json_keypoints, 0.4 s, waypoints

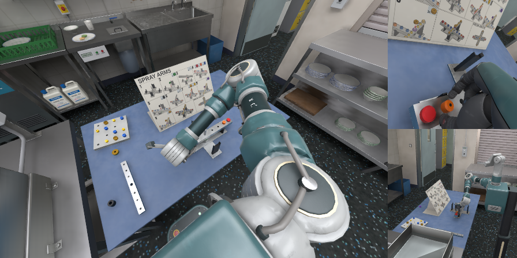R 394 -175 78, 6 -6 -100, 70 -70 9, 15, tips 15 25 124, 16 68 126, 6 44 66, -10 41 60, -22 40 54. Base. Head -35 54. Camera 113 -45 650, 48 -33 -81, -57 -82 0
{"arm": {"points": [386.9, -167.2, 197.9, 381.8, -162.3, 76.8, 406.7, -187.2, 79.9], "thumb": [14.9, 25.3, 124.3], "index": [15.7, 67.6, 125.6], "middle": [6.1, 43.6, 66.3], "ring": [-9.6, 41.0, 59.9], "little": [-21.8, 40.4, 53.6]}, "base": [0.0, 0.0, 0.000], "head": [-0.607, 0.949]}

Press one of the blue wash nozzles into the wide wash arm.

{"arm": {"points": [389.7, -163.1, 217.9, 384.1, -157.7, 96.8, 410.0, -183.7, 100.0], "thumb": [15.0, 24.1, 124.5], "index": [15.2, 69.3, 125.7], "middle": [6.2, 43.2, 72.6], "ring": [-9.7, 41.0, 63.1], "little": [-20.9, 39.4, 58.6]}, "base": [0.0, 0.1, 0.000], "head": [-0.598, 0.947]}
